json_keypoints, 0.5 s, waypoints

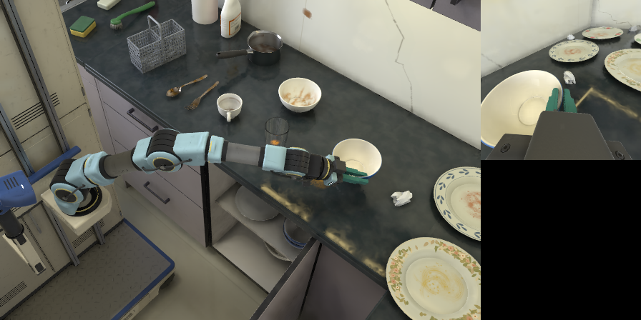R 705 -853 976, 68 -57 -46, -71 -68 -21, 10. Camera -204 -1146 2133, 48 41 -78, 67 -75 2
{"arm": {"points": [622.8, -784.2, 1031.2, 715.2, -842.7, 979.5, 694.0, -863.0, 973.3]}}

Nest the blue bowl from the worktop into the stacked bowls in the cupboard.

{"arm": {"points": [468.4, -742.0, 1097.8, 558.2, -802.0, 1044.5, 544.3, -815.7, 1040.3]}}
